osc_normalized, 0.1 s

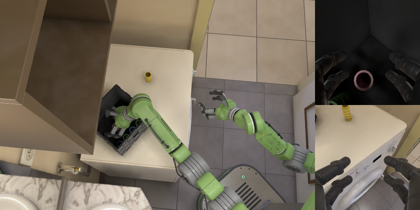R 551 -58 946, 77 7 -64, 9 -100 0, 55, tips 18 -36 147, 18 35 147, -18 36 147, -18 -36 146. L 748 335 915, 29 52 -81, 78 -61 -11, 71, tips 18 44 147, 18 -43 147, -18 -41 146, -18 41 146. Camera 360 377 2234, 24 -19 -95, -64 -77 -1

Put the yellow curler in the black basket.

[0.000, 0.000, 0.000, 0.000, 0.000, 0.000, 0.12, 0.000, 0.000, 0.000, 0.000, 0.000, 0.000, 0.000, 0.000, 0.000, 0.000, 0.000, 0.000, 0.000, 0.000, 0.000, 0.000, 0.000, 0.000, -0.14, 0.000, 0.000, 0.000, 0.000, 0.000, 0.000, 0.000, 0.000, 0.000, 0.000, 0.000, 0.000]
